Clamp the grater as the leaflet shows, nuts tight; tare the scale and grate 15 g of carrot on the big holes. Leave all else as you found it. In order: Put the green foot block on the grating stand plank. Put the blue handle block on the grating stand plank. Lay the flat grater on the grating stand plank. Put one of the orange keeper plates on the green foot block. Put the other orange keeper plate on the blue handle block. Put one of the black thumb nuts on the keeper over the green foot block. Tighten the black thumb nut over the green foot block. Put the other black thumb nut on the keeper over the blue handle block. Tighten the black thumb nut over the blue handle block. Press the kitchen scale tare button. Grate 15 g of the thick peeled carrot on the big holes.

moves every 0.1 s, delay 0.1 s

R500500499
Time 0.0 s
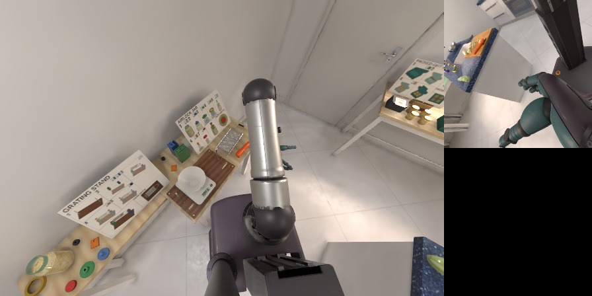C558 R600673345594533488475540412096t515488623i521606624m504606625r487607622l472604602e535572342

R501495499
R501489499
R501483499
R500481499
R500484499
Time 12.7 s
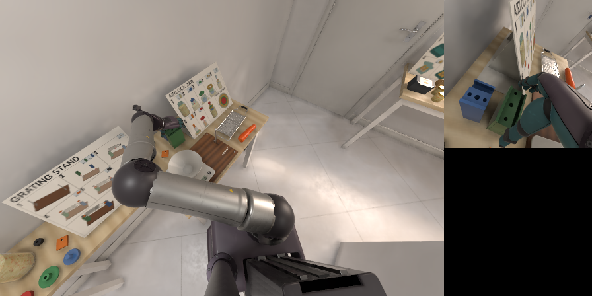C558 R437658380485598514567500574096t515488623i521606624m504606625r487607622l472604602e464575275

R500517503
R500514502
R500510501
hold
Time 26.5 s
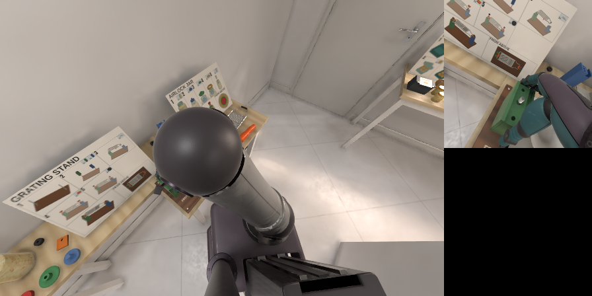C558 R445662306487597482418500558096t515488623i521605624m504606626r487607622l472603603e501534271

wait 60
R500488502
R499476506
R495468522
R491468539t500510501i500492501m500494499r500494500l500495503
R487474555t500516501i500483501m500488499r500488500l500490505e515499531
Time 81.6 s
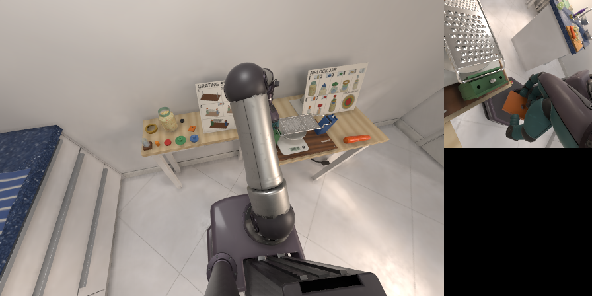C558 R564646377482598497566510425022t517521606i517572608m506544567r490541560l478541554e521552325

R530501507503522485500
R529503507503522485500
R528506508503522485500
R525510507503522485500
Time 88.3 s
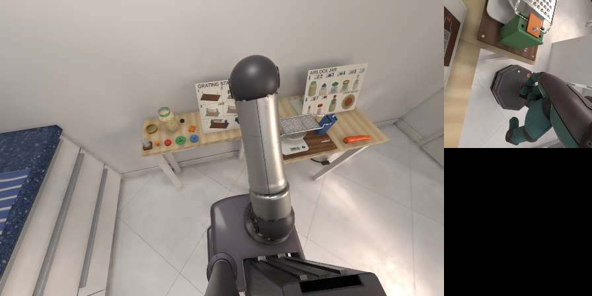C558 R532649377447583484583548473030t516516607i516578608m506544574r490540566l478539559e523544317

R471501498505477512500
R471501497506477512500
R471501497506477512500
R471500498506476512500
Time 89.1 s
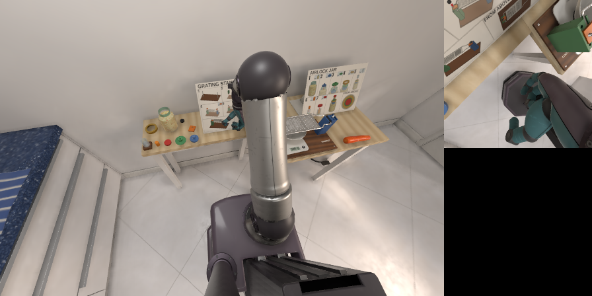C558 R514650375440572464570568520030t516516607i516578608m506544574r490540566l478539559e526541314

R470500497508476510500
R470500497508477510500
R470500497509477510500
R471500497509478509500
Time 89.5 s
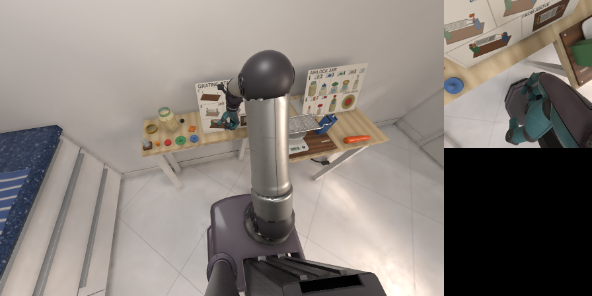C558 R503650374444569454553573544030t516516607i516578608m506544574r490540566l478539559e528540313

R479500498507483506500
R488499498
R495499499
R499499499
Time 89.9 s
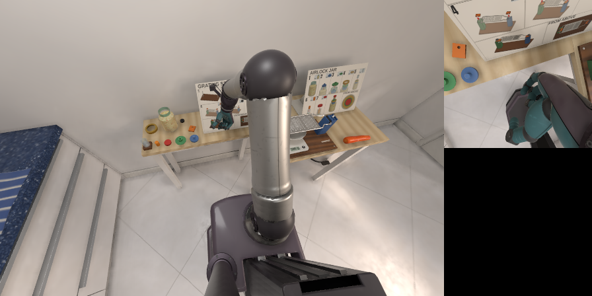C558 R498650373447569450542572555030t516516607i516578608m506544574r490540566l478539559e528540313

hold
hold
R492500499503493502500
R482500498506486505500
R474500497509480507500
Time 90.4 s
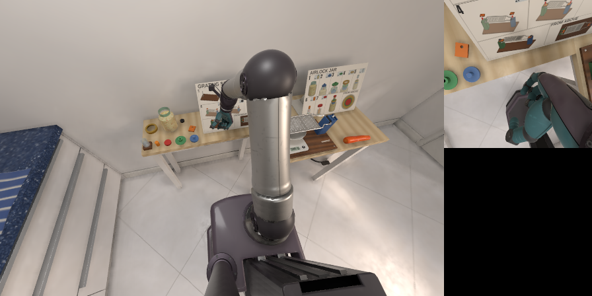C558 R496650373448569449539572558030t516516607i516578608m506544574r490540566l478539559e528540313

R470500497510478507500
R469501498511477507500
R469502499512477506500
R469503500513477506500
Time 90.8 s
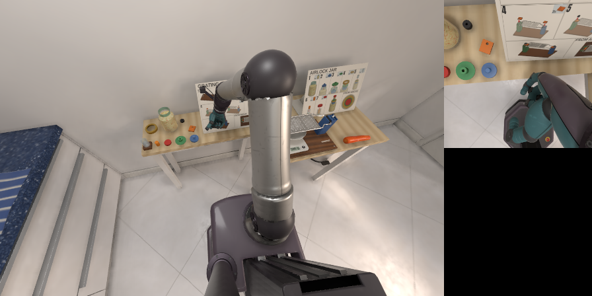C558 R488650373456571445519567572030t516516607i516578608m506544574r490540566l478539559e529540314

R470504501513477506500
R470505503513477506500
R471507504513477505500
R472508506514477504500
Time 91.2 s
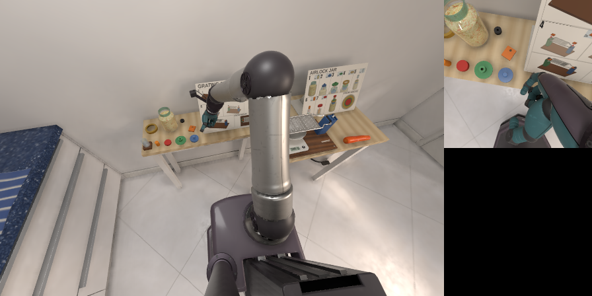C558 R477652374466577445493556583030t516516607i516578608m506544574r490540566l478539559e529542317

R473510507514478504500
R474511509514478504500
R476513512515478504500
R479514513515478503500
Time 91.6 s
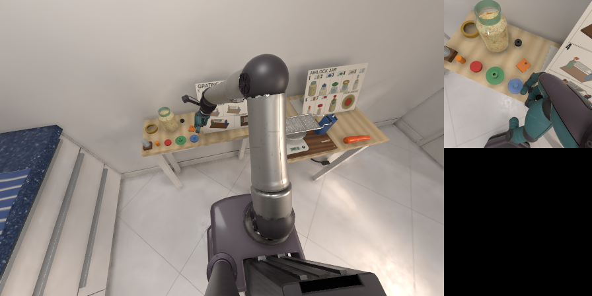C558 R469656377476583450471543586030t516516607i516578608m506544574r490540566l478539559e529546321

R481515514516478502500
R483516515516478501500
R485518516516479501500
R487518517517479501500
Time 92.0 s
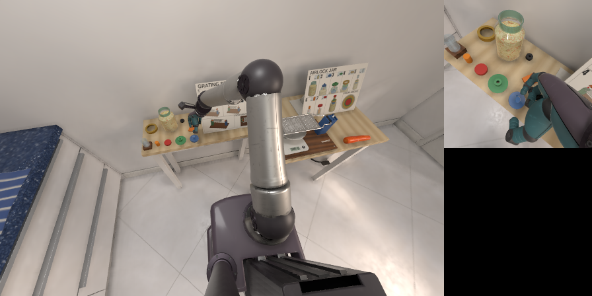C558 R464661381484590459452530583030t516516607i516578608m506544574r490540566l478539559e529550325

R489519517517479501500
R491519518517479500500
R493519518517480499500
R494519519518480499500
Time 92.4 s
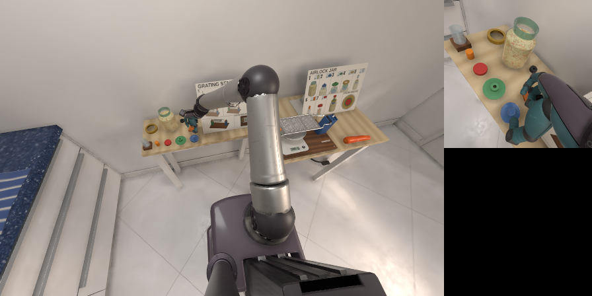C558 R461667387492596472434516574030t516516607i516578608m506544574r490540566l478539559e530556331

R495519518518480498500
R496519518518480498500
R496520519518480497500
R497520519518481496500
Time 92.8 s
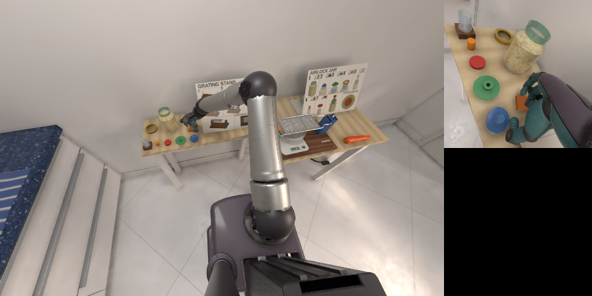C558 R459674394498599489420505560030t516516607i516578608m506544574r490540566l478539559e532563337

R496520519519481496500
R497520518519481495500
R497521518519481494500
R497521518518481494500
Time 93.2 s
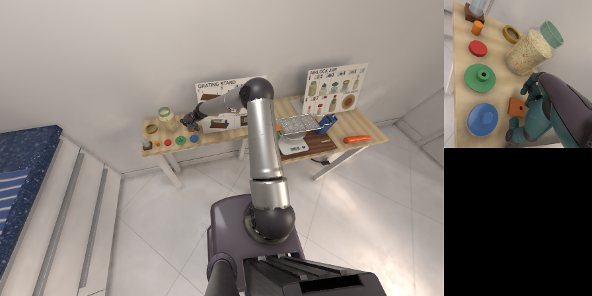C558 R458681401504599511408499540030t516516607i516578608m506544574r490540566l478539559e533572342

R497520518518482493500
R497518515516484494500
R498514512513487495500
R499509507508492497500
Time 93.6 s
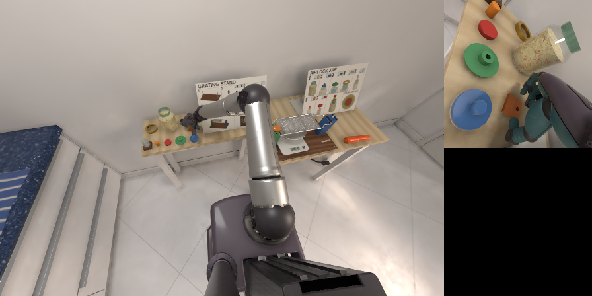C558 R457686407507596528403499525030t516516607i516578608m506544574r490540566l478539559e532578344

R500503504505496499500
hold
hold
hold
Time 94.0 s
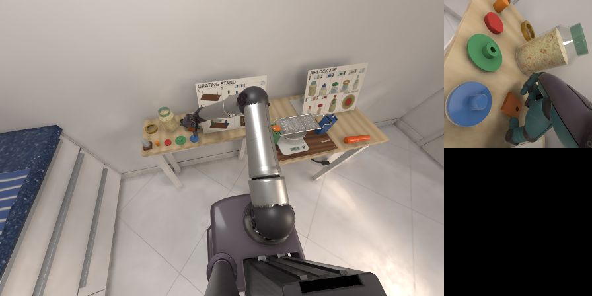C558 R457688408507594533402500520030t516516607i516578608m506544574r490540566l478539559e532580345

hold
R501503501t500501500i500498499
R502507502t500504500i500495499m500500498r500500498l501500498
R502509503t500501500i500499500m500500501r499500500l501500500
R502509503t500500499m500500501r500500501
R502507502r500500501
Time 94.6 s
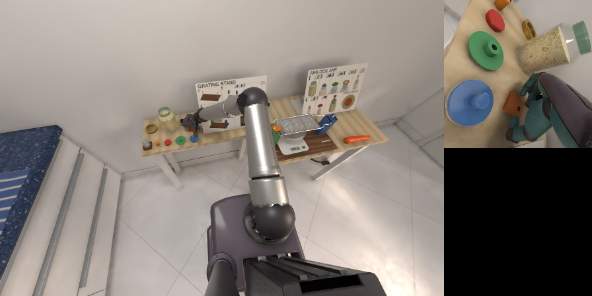C558 R457690409507594533402500520027t516518607i516575607m506544574r490540565l479539558e532583346

R502505502i500501500
R501503501
R501501500
hold
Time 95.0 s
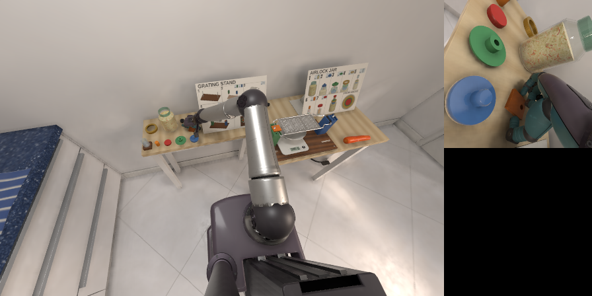C558 R457692410506594534402500520028t516517606i516576607m506544574r490540566l479539559e533584347

Rt500505500i500496501
hold
Rt501504500i501495501
Rt500499500i500498500
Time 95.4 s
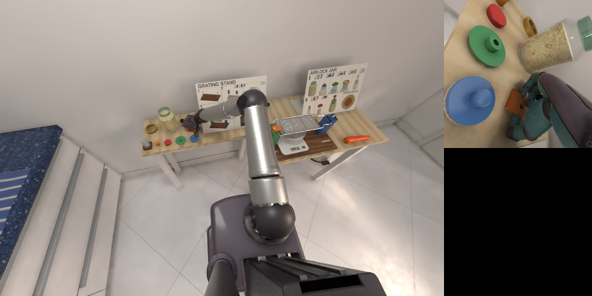C558 R457692410506594534402499520023t516521607i516574607m506544574r490540566l479539559e533584347

Rt500500499m500500499
Rt500503499i501496499m500500497r500500497l500500498
hold
Rt501504499i501495499m500500497r500500497l501500497
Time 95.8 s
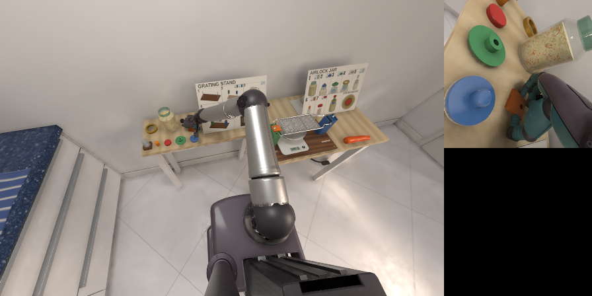C558 R457692410506594534402499520022t516521606i517573607m506544572r490540564l479540558e533584347

Rt500504499m500500497r500500497
Rm500500497r500500497l501501498
Ri500495499m500500497r500500497l500500498
Rm500500497r500500497l500500498
Rm500500497l500500498
R501498499m500500497r500501497l500501498
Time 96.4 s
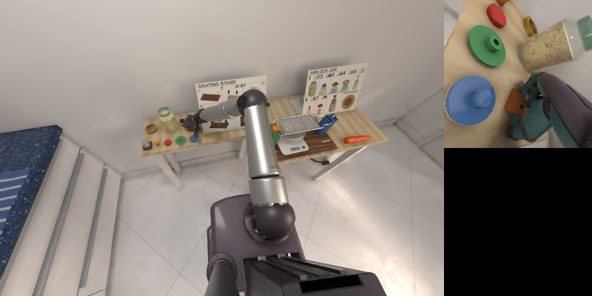C558 R457692410506594534402500520022t516521606i517572607m506544567r490540560l479540554e533584347

R501487499
R501472499m500501498l500501499
R502452499500502500500t500503500i500496500r500502499
R503438499500505500500t500502500i500497500m500500501r499502501l500500501
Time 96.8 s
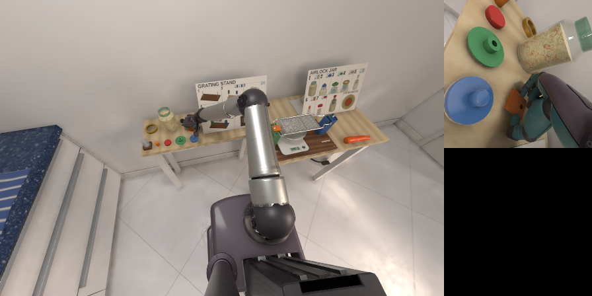C558 R457689410506594533402500520022t516521606i517572607m506544564r490541557l479541552e533582346

R507430499500508500500m500499503r499501502
R514428498500509499500m500499503l501499502
R525431498500510500500m500500503r500499502
R537437498500510500500
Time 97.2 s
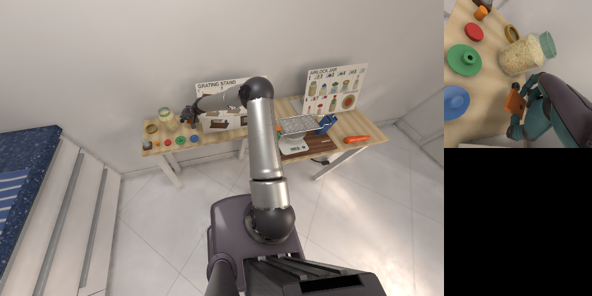C558 R459670410509594533403500526022t516521607i517572608m506544566r490542559l478541553e532567339

R550448497500511500500
R560459497500511500500
R568472496500511500500
R572482496500510500500
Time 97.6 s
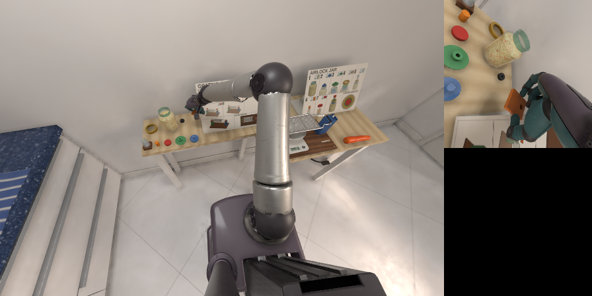C558 R472653410512594532407500536022t516521607i517572608m506544568r490541560l479540554e539553330

R574490496500510499500
R575494496500510499500
R575495496500511500500
R576496496499511500500
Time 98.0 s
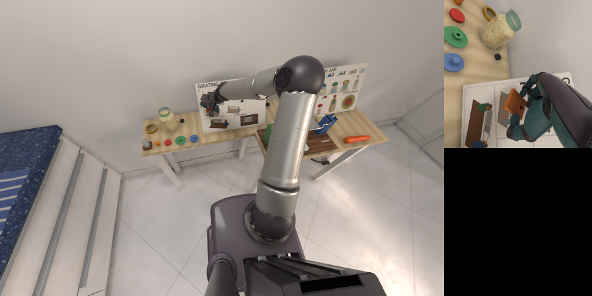C558 R497648409516594531412500547022t516521607i517572608m506544568r490541560l479540554e554546321

R576496496499511500500
R576496496500510500500
R575496496500510500500
R575497496500510500500
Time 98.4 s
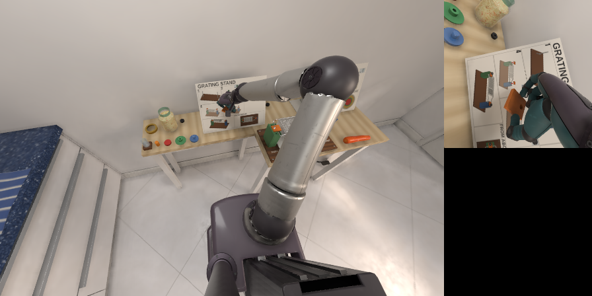C558 R520647408520594528418500557022t516521607i517572608m506544568r490541560l479540554e566544315

R575497496500511500500
R575497496500511500500
R575497495500511500500
R575496496500511500500
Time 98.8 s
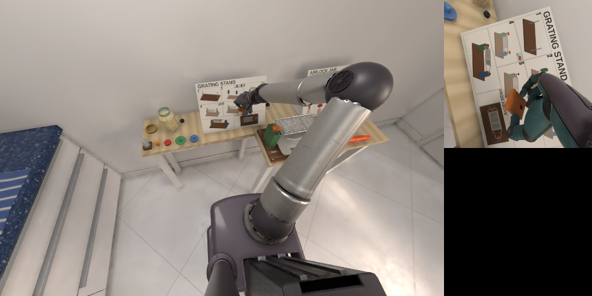C558 R540646407522594526424500565022t516521607i517572608m506544568r490541560l479540554e574544311

R575496496500511499500
R576496496500510499500
R575496496500510499500
R575496496500510500500
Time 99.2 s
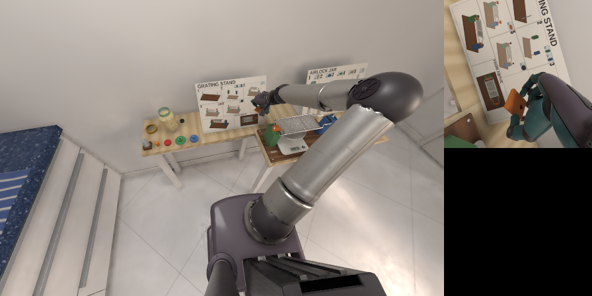C558 R563645406525594524432500573022t516521607i517572608m506544568r490541560l479540554e583545305

R575496496500511500500
R575497496500511500500
R575496496500511500500
R575496496500511500500
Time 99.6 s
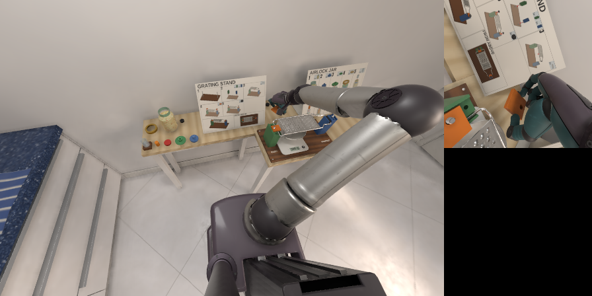C558 R586644406528594521441500580022t516521607i517572608m506544568r490541560l479540554e591548300

R575496495500511500500
R575496495500510499500
R575496495500510499500
R574497496500510499500
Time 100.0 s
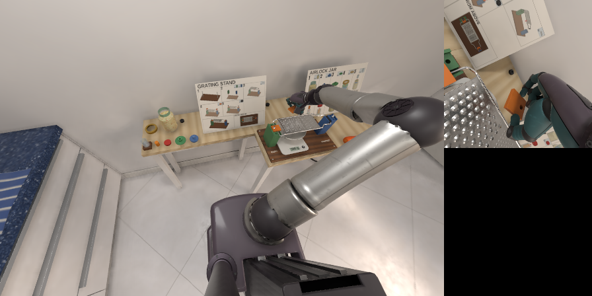C558 R612643405530594517451500587022t516521607i517572608m506544568r490541560l479540554e599553296

R574496496501511500500
R574497496501511500500
R575497496501511500500
R574499496500511499500
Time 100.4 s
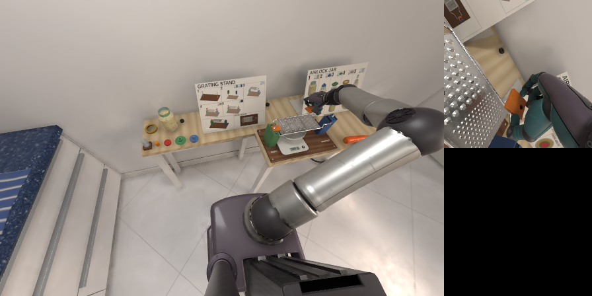C558 R632643404531594514460500592022t516521607i517572608m506544568r490541560l479540554e603558296

R574502495500511499500
R570507495500510499500
R556514496500509499500t501503499i501496498m500500499
R539519497500507500500r500501499
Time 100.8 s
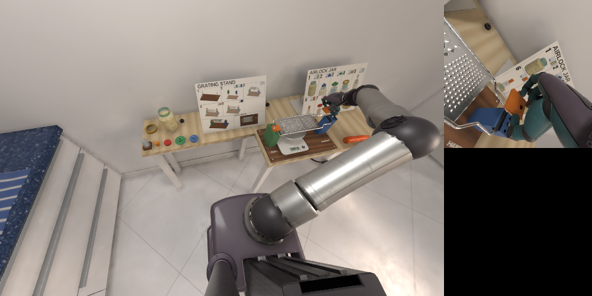C558 R655643403533594510471500596022t516521607i517572608m506544568r490541560l479540554e608566298

R521516498t501504499i501495498m500500498r500501498l500501499
Rt500502499i500497499
R503503499501501499500i500498500r500499500
R500500499m500500501l500499501
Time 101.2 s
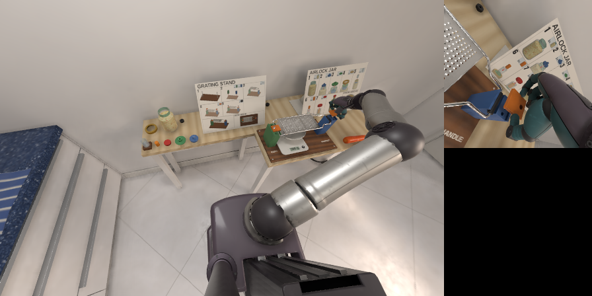C558 R665649402533594508476500597022t517521607i517572607m506544566r490542558l478541553e611573301

Rm500500502r500500502
hold
R499499499500500500500
R498501499499500501500
R497503499499499502500
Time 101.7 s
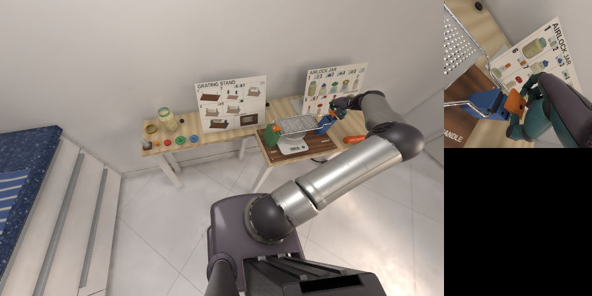C558 R665649402534594509477499597022t517521606i517572608m506544568r490542560l478540554e611573301

R497505499499499503500
R497506499499499503500
R498506499
R498507499
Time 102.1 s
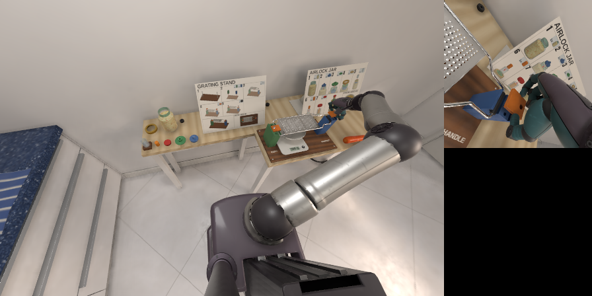C558 R665650402532595508476500597022t517521606i517572608m506544568r490542560l478540554e612575301

R499507499
R499507499
R499507499
R498507498
